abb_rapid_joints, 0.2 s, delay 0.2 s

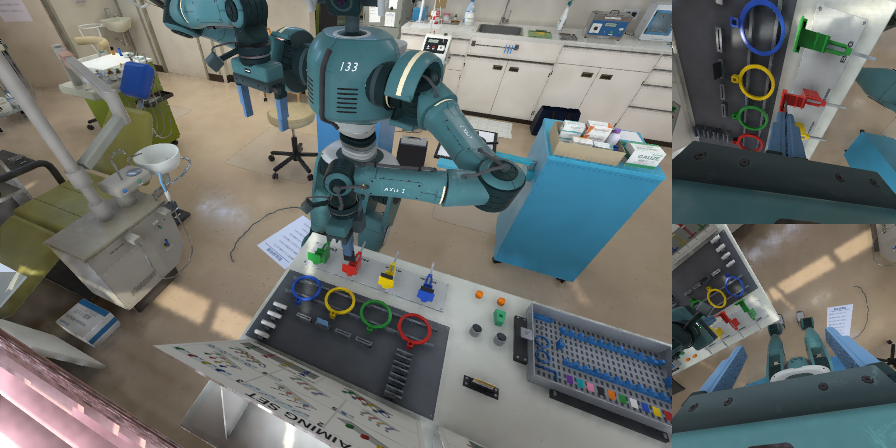R joints 118 17 -86 100 -61 96 -94, 352 -4 1228, 0 0 -100, 0 -100 0, 110. L joints 65 59 -76 122 74 -97 -14, 368 256 970, -3 11 -99, -96 -26 0, 0. Torso joints 473. Base. Camera 780 549 1533, -57 -46 -69, -63 78 0
T_ROB_R: MoveAbsJ [118.4,16.9,-86.1,100.5,-60.9,96.4,-93.7], vmax, fine, tool0;
T_ROB_R: g_MoveTo 110.0;
T_ROB_L: MoveAbsJ [65.2,59.3,-75.6,121.8,73.9,-96.8,-14.0], vmax, fine, tool0;
T_ROB_L: g_MoveTo 0.4;
Set_torso [472.8];
Set_base [0.0,0.0,0.0];

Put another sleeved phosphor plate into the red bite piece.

T_ROB_L: MoveAbsJ [63.4,58.9,-76.8,121.1,71.7,-95.1,-14.1], vmax, fine, tool0;
Set_base [0.1,0.1,0.0];
